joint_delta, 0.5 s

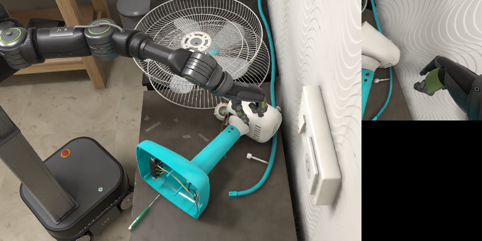R joints 91 39 -95 42 -64 52 110, 399 -740 212, -15 -41 -90, 89 -44 5, 16, tips 16 28 113, 18 70 113, 6 50 71, -12 46 63, -26 44 58. Torso joints 740. Camera -128 -1172 1102, 34 51 -79, 72 -69 -13

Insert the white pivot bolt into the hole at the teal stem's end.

R503585461341464499521500t501500500i500502500m500500499r500500500l500500500
